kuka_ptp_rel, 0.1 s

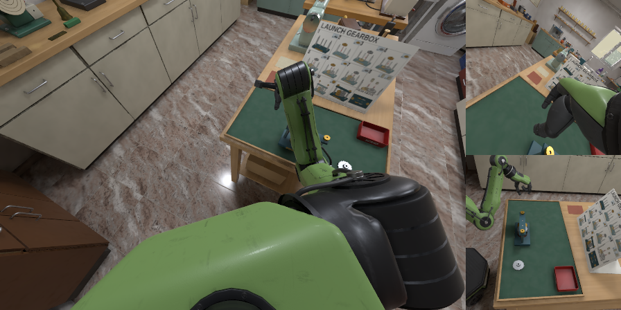R joints 21 25 128 -114 35, 494 -314 202, 7 -7 -99, 80 -60 10, 23, tips 15 21 125, 15 73 125, 6 44 74, -10 40 66. Torso joints 685. Base. Camera 111 -18 639, 43 -13 -89, -29 -96 0

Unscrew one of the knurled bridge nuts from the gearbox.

PTP_REL {A1 0.03, A2 -0.05, A3 -0.05, A4 0.01, A5 -0.04}
GRIP(22.5)
SET_base({forward 0.1, left 0.0, turn_left -3.30})
